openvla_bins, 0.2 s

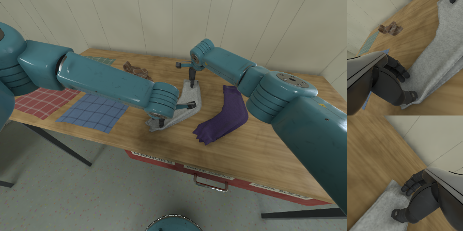R 96 -179 660, 0 64 77, 9 -76 64, 47, tips 15 16 124, 22 78 125, 4 78 125. L -61 19 495, 0 65 76, 47 67 -57, 35, tips 15 -22 124, 21 -72 125, 4 -72 125. Base. Head 0 50. Camera 1212, 0 -64 -77

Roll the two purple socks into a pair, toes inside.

128 119 118 128 128 128 127 128 128 128 128 128 128 128 128 128 128 119 118 128 128 128 96 128 128 128 128 128 128 128 128 128 128 128 128 128 128
